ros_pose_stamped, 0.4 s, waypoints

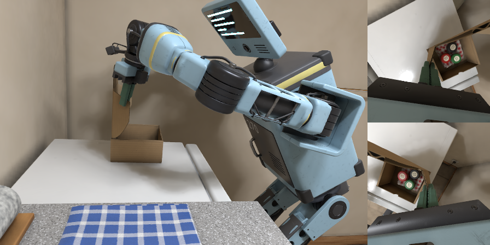R 605 -159 1060, 21 16 -96, 62 -78 1, 2. L 605 73 1061, 22 -16 -96, -62 -78 -1, 2. Base. Camera 576 923 1225, -18 -95 -25, -98 16 9
right_pose: {position: {x: 0.6049, y: -0.1593, z: 1.0595}, orientation: {x: -0.936, y: -0.327, z: -0.126, w: 0.040}}
right_gripper: {position: 0.0018}
left_pose: {position: {x: 0.6054, y: 0.0729, z: 1.0611}, orientation: {x: 0.935, y: -0.328, z: 0.130, w: 0.042}}
left_gripper: {position: 0.0018}
base: {forward: 0.0000, left: 0.0000, turn_left: 0.000}

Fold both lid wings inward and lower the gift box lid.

right_pose: {position: {x: 0.5956, y: -0.1485, z: 1.0590}, orientation: {x: -0.972, y: -0.186, z: -0.142, w: 0.021}}
right_gripper: {position: 0.0004}
left_pose: {position: {x: 0.5967, y: 0.0614, z: 1.0598}, orientation: {x: 0.971, y: -0.191, z: 0.143, w: 0.026}}
left_gripper: {position: 0.0004}
